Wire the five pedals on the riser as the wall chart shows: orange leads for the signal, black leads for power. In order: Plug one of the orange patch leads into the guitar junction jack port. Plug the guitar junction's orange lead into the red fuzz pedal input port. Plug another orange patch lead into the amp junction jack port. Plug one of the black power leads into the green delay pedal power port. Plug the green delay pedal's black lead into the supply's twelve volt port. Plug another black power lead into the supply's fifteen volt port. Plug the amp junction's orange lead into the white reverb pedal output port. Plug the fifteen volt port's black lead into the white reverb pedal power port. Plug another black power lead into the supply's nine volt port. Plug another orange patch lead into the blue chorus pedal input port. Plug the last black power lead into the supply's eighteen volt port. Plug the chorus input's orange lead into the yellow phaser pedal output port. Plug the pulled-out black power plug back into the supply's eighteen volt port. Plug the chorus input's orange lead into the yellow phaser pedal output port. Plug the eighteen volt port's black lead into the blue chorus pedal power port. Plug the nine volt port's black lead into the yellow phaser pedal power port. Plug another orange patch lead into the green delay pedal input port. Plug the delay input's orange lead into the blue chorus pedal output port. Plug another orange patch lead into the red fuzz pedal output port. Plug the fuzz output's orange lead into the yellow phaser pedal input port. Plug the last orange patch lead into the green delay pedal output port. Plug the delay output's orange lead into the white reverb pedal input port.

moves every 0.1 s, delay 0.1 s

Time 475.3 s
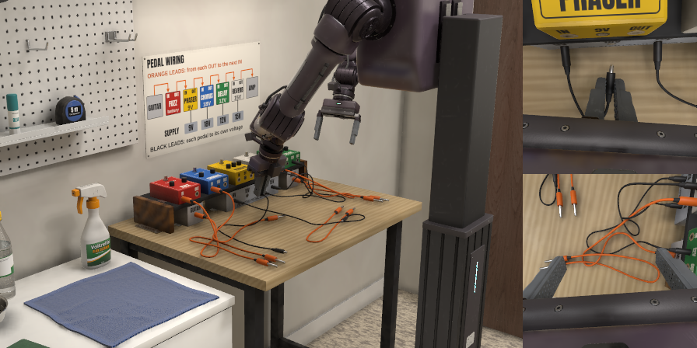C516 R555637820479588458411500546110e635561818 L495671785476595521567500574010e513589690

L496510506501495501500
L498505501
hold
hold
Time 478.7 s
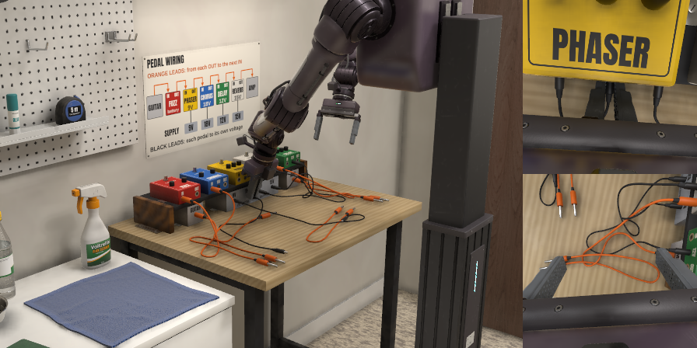C516 R555637820479588459411500546110e635561818 L491674789475595520563500578016e514587696

hold
L500498498
L501494498500501500500
L501488496500504500508
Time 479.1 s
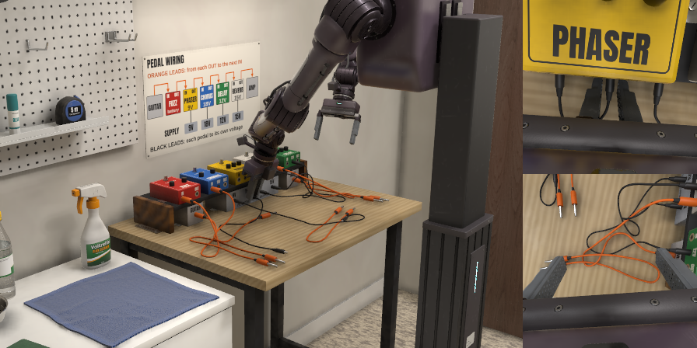C516 R555637820479588458411500546110e635561818 L491673789475595520563500578018e514587695

L502483491500513500500e487499488
L504482485499524501500
L505487480499535501500
L506493476499543501500
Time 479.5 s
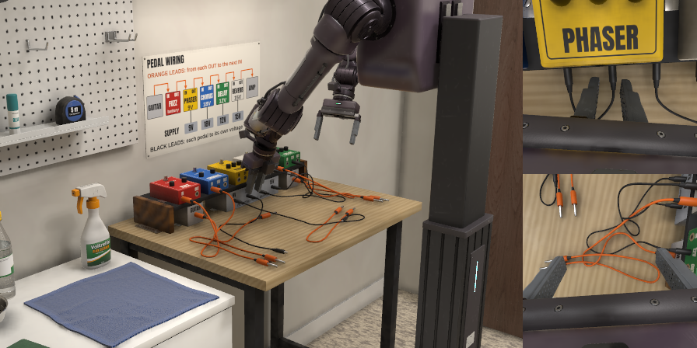C516 R555637820479588458411500546110e635561818 L493667785480595526582501558026e507587686

L507497474499546502500
L508499474499547502500
L508500474499547502500
L508499473500546502500
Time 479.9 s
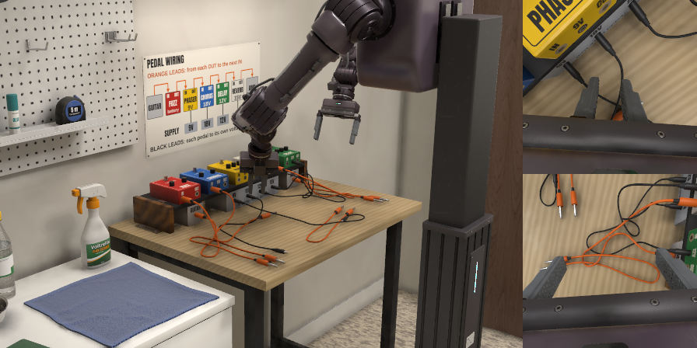C516 R555637819479588459411500546110e635561818 L496666774498595532599505490026e497581676

L508499473501544502500e482483492
L506499475501541501500
L504499481500531501500
L503500487500520501500
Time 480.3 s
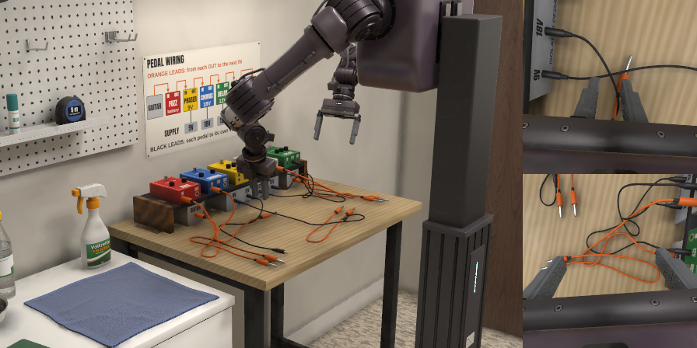C516 R555637819479588459411500546110e635561818 L498666763516595528573508432026e491575673

L502500493501509500500
L501499497500502500500
L500499499500500500500
hold
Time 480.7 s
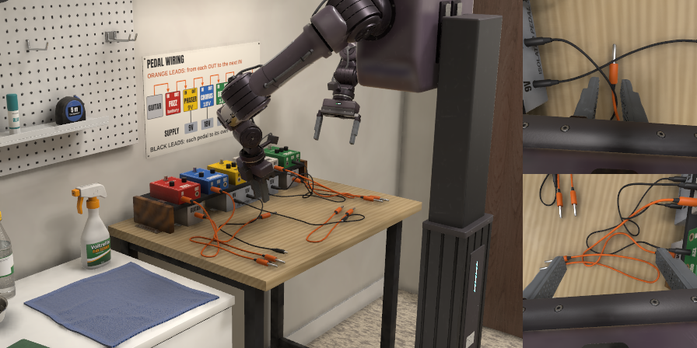C516 R555637820479588458411500546110e635561818 L499666761519595526564508424026e490574672

hold
L501504499499499499491
L502510499498498498500
L503516498497497497500
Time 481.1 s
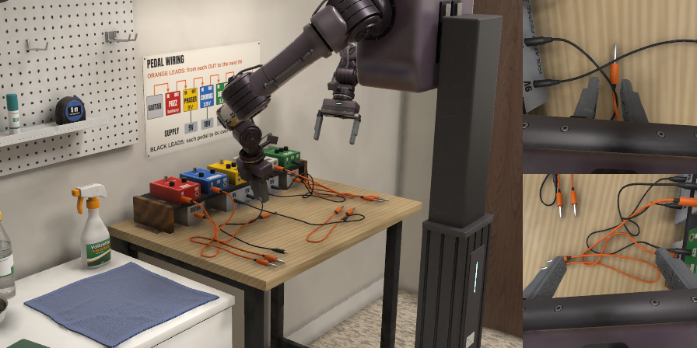C516 R555637820479588459411500546110e635561818 L499667761520595525565507424026e491575674

L503521498496496497500
L503520499497496498500
L502516499498498499500
L501512498
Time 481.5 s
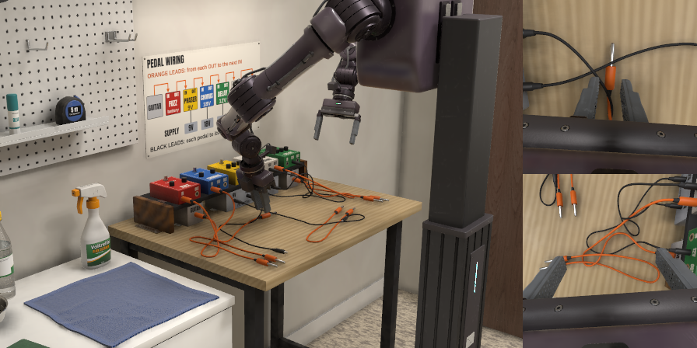C516 R555637820479588459411500546110e635561818 L500676761522595522569500428016e494578680

L500509498
L500507498
L501506497
hold
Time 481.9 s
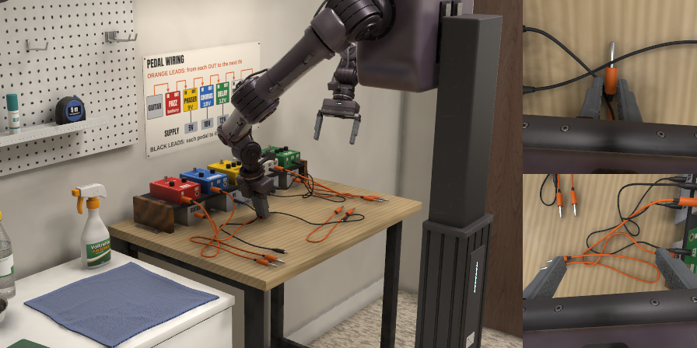C516 R555637820479588459411500546110e635561818 L500680761522595521569500427017e496578681

hold
hold
L501501498500500500483
hold
